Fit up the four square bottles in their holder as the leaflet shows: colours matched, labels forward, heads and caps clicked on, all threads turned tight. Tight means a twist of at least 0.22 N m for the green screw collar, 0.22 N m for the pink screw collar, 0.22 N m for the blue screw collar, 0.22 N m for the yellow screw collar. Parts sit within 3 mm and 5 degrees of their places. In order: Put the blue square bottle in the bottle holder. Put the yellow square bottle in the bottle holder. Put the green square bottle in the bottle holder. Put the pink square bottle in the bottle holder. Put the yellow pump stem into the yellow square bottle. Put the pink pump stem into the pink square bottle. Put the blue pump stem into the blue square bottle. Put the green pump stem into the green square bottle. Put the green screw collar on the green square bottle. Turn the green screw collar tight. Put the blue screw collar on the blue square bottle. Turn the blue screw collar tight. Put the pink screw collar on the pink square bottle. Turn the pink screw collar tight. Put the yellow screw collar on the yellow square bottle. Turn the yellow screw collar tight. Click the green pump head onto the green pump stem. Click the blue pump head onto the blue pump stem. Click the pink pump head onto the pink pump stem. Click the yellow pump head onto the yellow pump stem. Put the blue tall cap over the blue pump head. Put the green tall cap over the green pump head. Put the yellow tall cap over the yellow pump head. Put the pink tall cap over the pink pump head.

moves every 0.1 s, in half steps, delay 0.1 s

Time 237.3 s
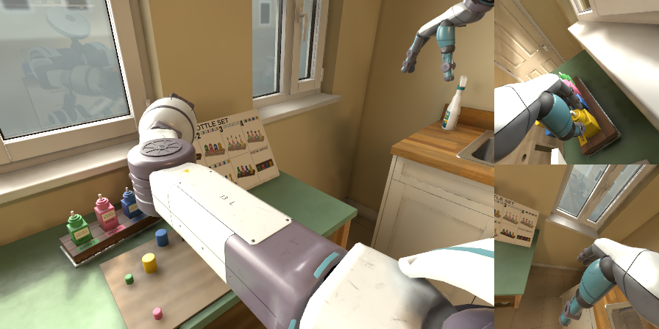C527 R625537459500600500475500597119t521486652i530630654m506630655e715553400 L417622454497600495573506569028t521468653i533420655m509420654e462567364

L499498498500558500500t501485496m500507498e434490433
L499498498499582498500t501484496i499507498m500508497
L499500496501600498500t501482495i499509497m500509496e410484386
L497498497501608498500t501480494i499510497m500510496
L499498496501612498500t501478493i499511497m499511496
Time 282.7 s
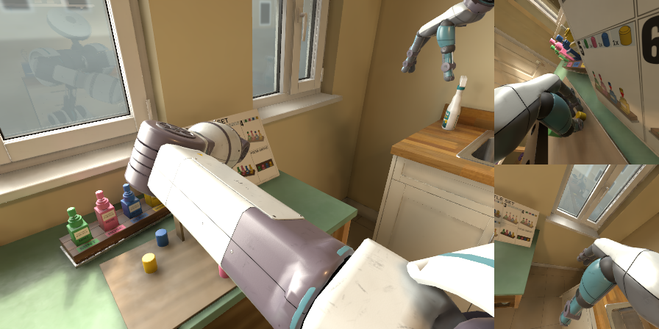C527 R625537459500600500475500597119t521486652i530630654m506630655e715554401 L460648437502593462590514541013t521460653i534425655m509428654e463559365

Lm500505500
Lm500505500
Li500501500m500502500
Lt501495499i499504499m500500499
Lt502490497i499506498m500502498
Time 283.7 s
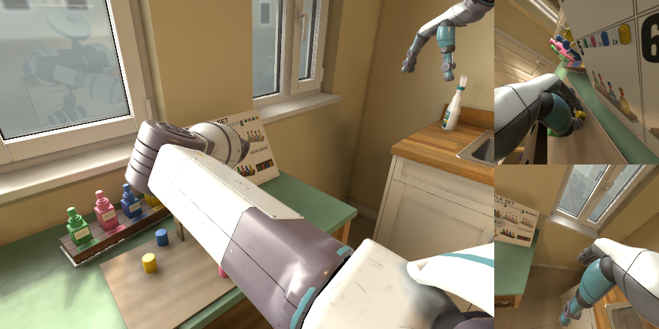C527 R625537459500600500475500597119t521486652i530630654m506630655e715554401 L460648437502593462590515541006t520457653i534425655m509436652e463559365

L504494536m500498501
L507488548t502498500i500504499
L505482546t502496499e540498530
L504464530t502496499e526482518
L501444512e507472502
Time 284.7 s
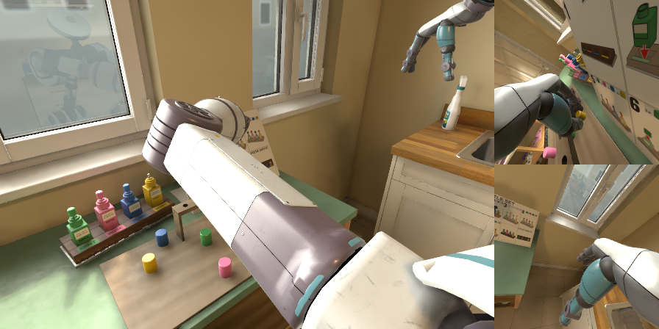C527 R624537459500600500475500597119t521486652i530630654m506630655e715554401 L461629447502593462590514541008t521458653i534425655m509434653e471551370

L501440498e511450495
L509448487e504452491
L520464476e498454484
L530486460e488464478
L537492454t502496499i499505498e483468476
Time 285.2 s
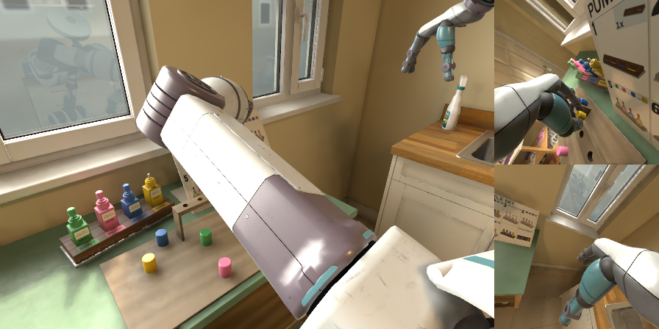C527 R625537459500600500475500597119t521486652i530630654m506630655e715554401 L464617444502593463590515541008t521458653i534425655m509434653e472538368

L540498451t502494499i498506498m500501500e480474472
L542500451t502493498m500502499e483478476
L542500451t502492498i499506498e483482478
L540500451t502491498i499507498m500502499e486482479
L540500451i499508498e486482479
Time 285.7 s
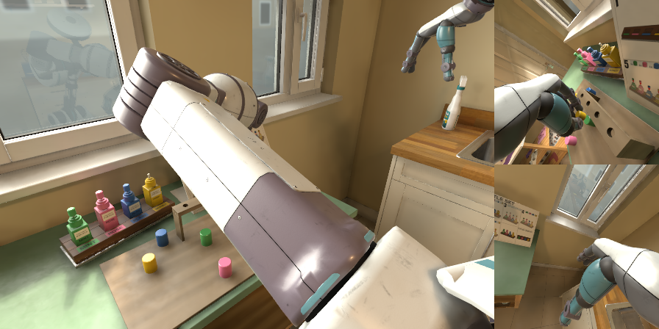C527 R625537459500600500475500597119t521486652i530630654m506630655e715554401 L475616431502593463590515541006t520457652i534425655m509436653e468531361

L540502449t503491498m500502500e486486481
L541504453i498510497e486490481
L536512459t503491498e491498490
L522534475e494512500
L508552492e496524507
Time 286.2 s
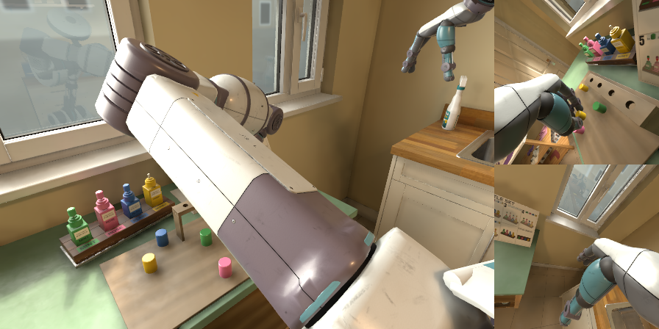C527 R625537459500600500475500597119t521486652i530630654m506630655e715554401 L484618419502593463590515541004t520456653i534425655m509438652e464527356

L500566500t503492498e500534516
L499566502t502496499i499508498m500498501e502530516
L500566500t502497499i499507498
L502564499
L501564498t503495499
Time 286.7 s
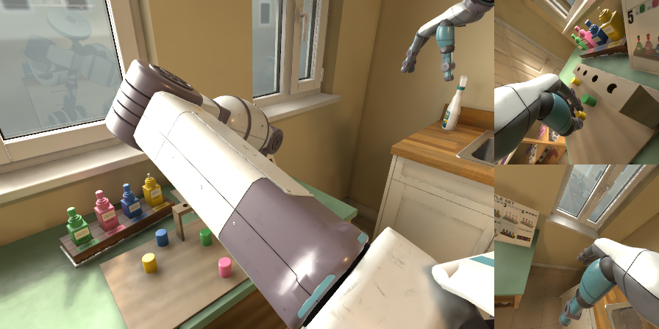C527 R625537459500600500475500597119t521486652i530630654m506630655e715554401 L485634419502592462590515541006t520458653i534426655m509436653e464535360

L500562500
L500556500
L500544500e505520511
L500524500
L500508500
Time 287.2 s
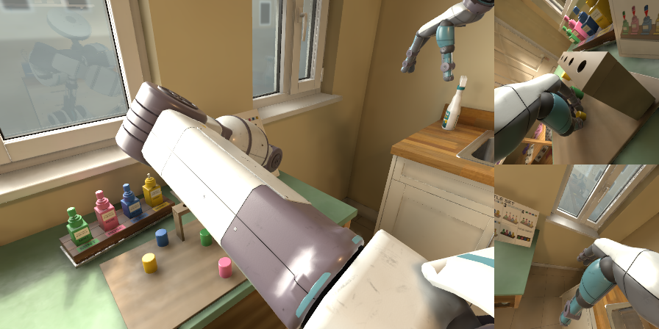C527 R624537459500600500475500597119t521486652i530630654m506630655e715554401 L485648419502592462590515541007t521458653i534426655m509436653e465543363

Lt502494499
Lt502493498
Lt502494499i499505499m500501500
L500502500500502500500t501498500i500502500m500501500
L500502500500504500500t500501500i500499500m500499500
hold
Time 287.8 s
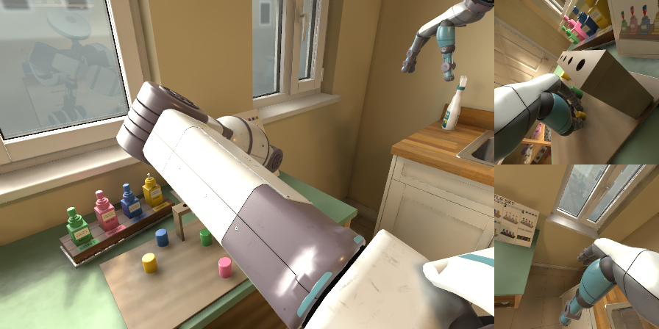C527 R625537459500600500475500597119t521486652i530630654m506630655e715554401 L485648419502593462590515540007t520458654i534425656m509437653e465543363

Lt500501500m500498500
L499502498t501502500i500499500m500498500
L499500498t501504500i500497500m500496500
L499496498t501508500i500493500m500491501
L500492500t501512500i500491499m500484501
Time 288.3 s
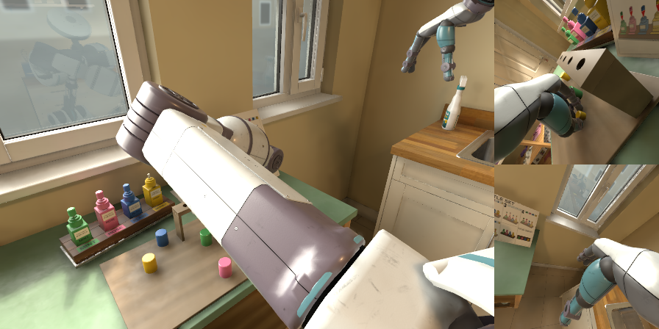C527 R625537459500600500475500597119t521486652i530630654m506630655e715554401 L485648419501593462591515540013t520461653i534422655m509432653e465543363

L500482500502504499500t501512500i500491500m500484501
L502476499506512500500t500506500i500495500m500489500
L501472498513528503500t500501500i500499500
L503474497518544503500t500498500m500498500e482454466
L503476495521554500500
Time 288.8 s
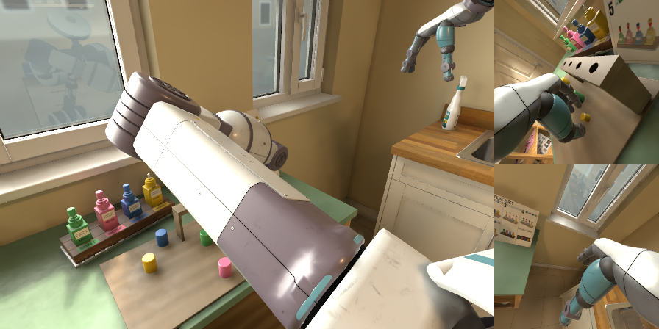C527 R625537459500600500475500597119t521486652i530630654m506630655e715554401 L485643419496595468595513527038t521472653i534413655m509415654e463539360

L501480496522558498500
L499484496524558495500e436500427
L499490496523558492500e420532414
L496496495520556490500e414556406
L495502495518550491500e420564406
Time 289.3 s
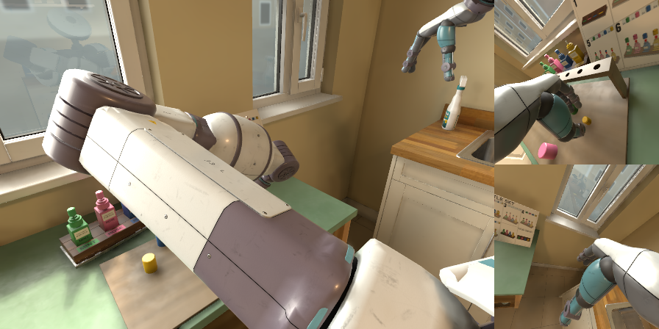C527 R625537459500600500475500597119t521486652i530630654m506630655e715554401 L485639419489599491597509478036t521471653i534414655m509414654e451535344

L495512497514534492500
L498520499509520493500
L500518500505510496500
hold
hold
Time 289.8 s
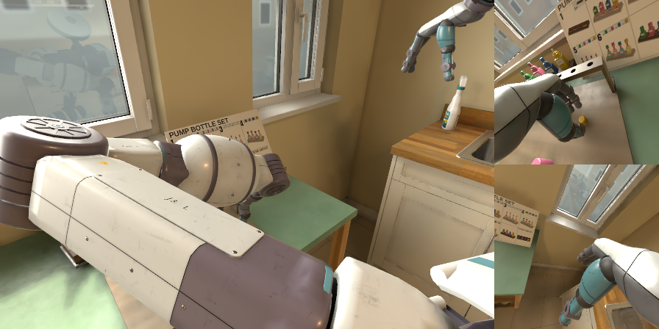C527 R625537459500600500475500597119t521486652i530630654m506630655e715554401 L484642419493600502590507457036t521471653i534414655m509414654e439545330

L500500500
L500502500t500498500i500502500m500501500
L500516500t500495500i500506500m500505500e497528503
L499530502498500501500e492542502
L498536501t500496500i500506500m500505500e495536504
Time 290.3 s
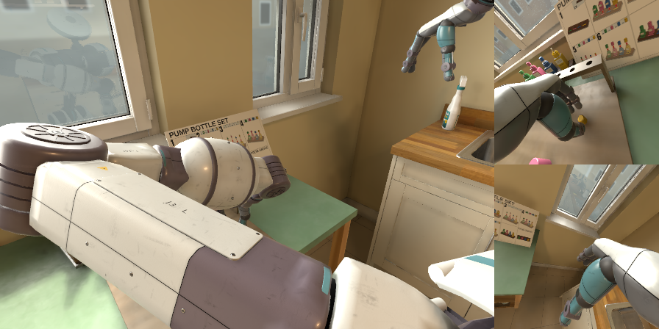C527 R625537459500600500475500597119t521486652i530630654m506630655e715554401 L485644419493600502590507457030t522468653i534417655m509417654e439547329

L498532501t500496500i500506500m500505500
L500516500i500506500m500505500
Lt500496500i500506500m500505500
Lt500496500i499506500m500505500
Lt500496500i499506500m500505500
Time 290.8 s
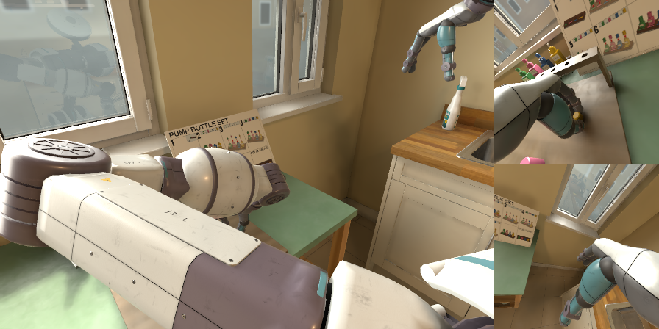C527 R625537459500600500475500597119t521486652i530630654m506630655e714554401 L485649419493600502590507457016t522462653i534427655m509425654e438552330

Lt500495500i500506500m500505500
Lt500497500i500506500m500505500
Lt500495499i500503499m500501499
Lt501488496i499504497m500504497
Lt502481494i498507496m499506496
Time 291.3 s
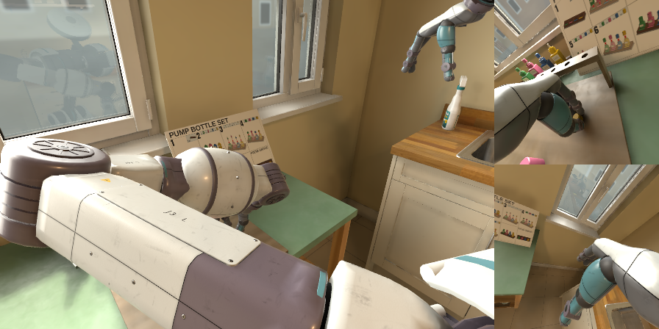C527 R625537459500600500475500597119t521486652i530630654m506630655e714555401 L485649419493600502590507457010t522461654i534433655m509429654e438552330

Lt502480494i498508497m499508497
Li498509497
Lm500509496
L500500500
L498494501
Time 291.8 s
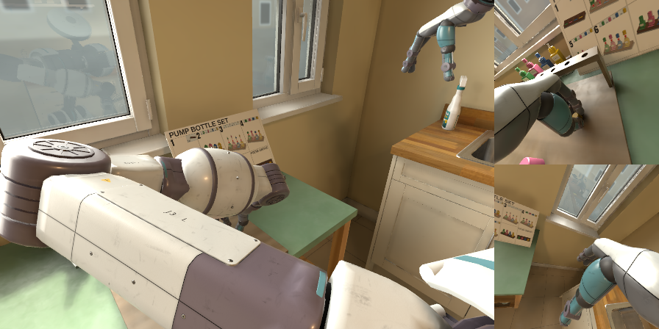C527 R625537459500600500475500597119t521486652i530630654m506630655e714555401 L484649419493600502590507457007t522458653i534433654m509429654e438552330

L498478501
L498458501
L496430501e497468482
L490408507e495458474
L477398513500502500500e493460467
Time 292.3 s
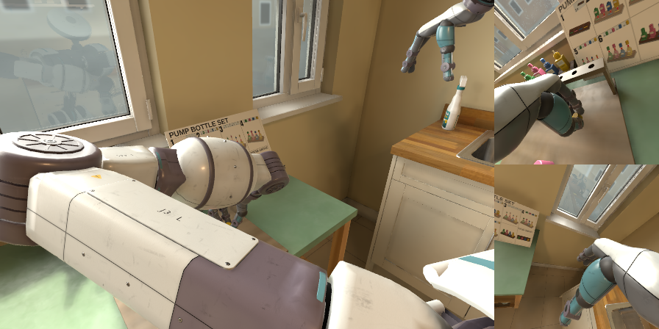C527 R625537459500600500475500597119t521486652i530630654m506630655e714555401 L484638420493600502590507457007t522458653i534433654m509429654e437549328

L462402519e489464461
L440416529500504500500
L422434540500506500500
L407458547498508501500
L402470552500508500500e492500477
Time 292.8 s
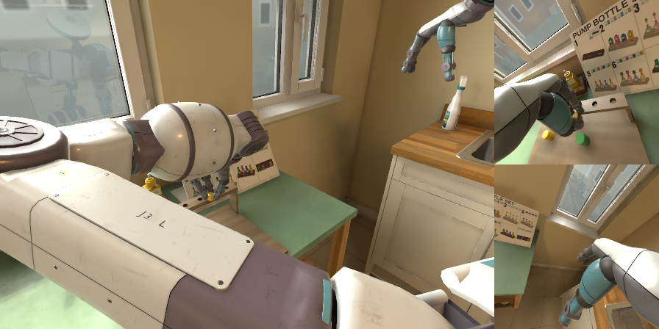C527 R625537459500600500475500597119t521486652i530630654m506630655e715554401 L469617427493600501588507454007t522458653i534433654m509429654e435542319

L400478553502508499500e493502481
L400478551502508501500e494502485
L399478549502508501500e496506493
L398478551502508501500e499500498
L398480551502508501500
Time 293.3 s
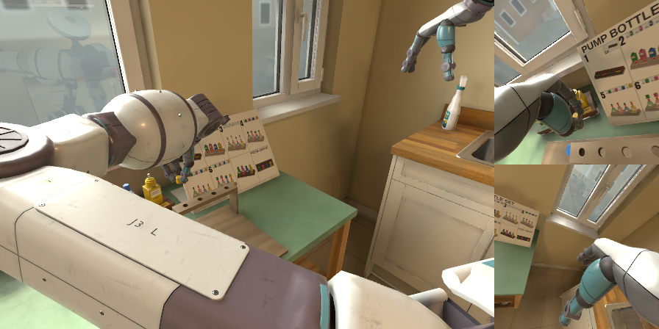C527 R625537459500600500475500597119t521486652i530630654m506630655e715554401 L443610440494600501585506448007t522458653i534433654m509429654e433542315

L400480553502508501500
L406488549502508501500
L417494544502508501500e506506521
L440510531502506501500e505506519
L466520518
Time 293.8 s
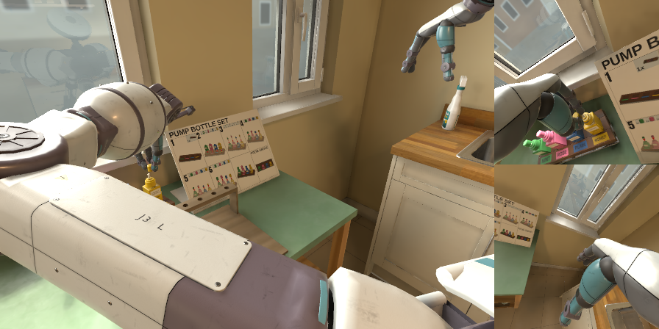C527 R625537459500600500475500597119t521486652i530630654m506630655e715554401 L419607452494600501581505442007t522458653i534433654m509429654e435543319

L488520508
L497506503
hold
hold
hold
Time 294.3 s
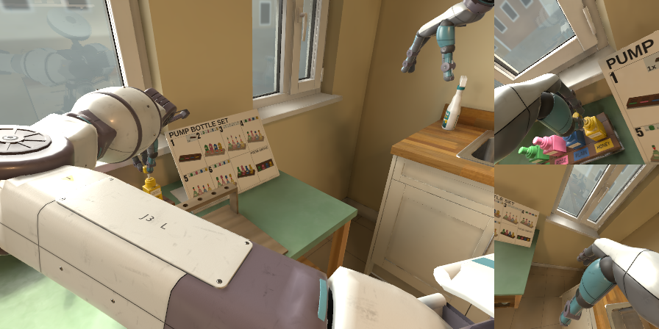C527 R625537459500600500475500597119t521486652i530630654m506630655e715554401 L416609453494600502581506441007t522458653i534433654m509429654e435545320

hold
L502502501
hold
hold
hold
L501506502
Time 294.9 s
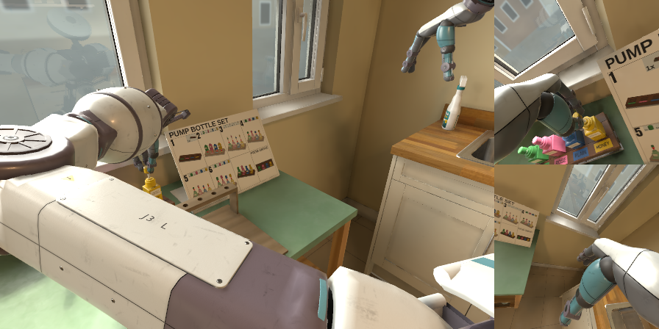C527 R625537459500600500475500597119t521486652i530630654m506630655e715554401 L417610454494600503581507441007t522458653i534433654m509429654e435545320

L502510501498500499500t500483495
L502514501
L501512502
L500514500
L500514500
